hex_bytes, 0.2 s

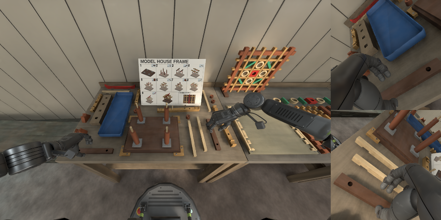R 272 520 315, 0 100 0, -100 0 -2, 32, tips 15 23 124, 24 70 125, 6 71 125, -10 40 66, -22 39 60. L -381 519 211, 0 100 0, 0 0 -100, 42, tips 15 -18 125, 24 -75 125, 7 -75 125, -10 -40 66, -21 -39 59. Base. Head 0 45. Camera 1350, 0 75 66, 100 0 0

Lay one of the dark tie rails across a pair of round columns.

7F6802805800800800AA68008008008008008008008008008008008008008008007FE7EC809800800800905800800800800800800800800800800800800800800800800800800800800
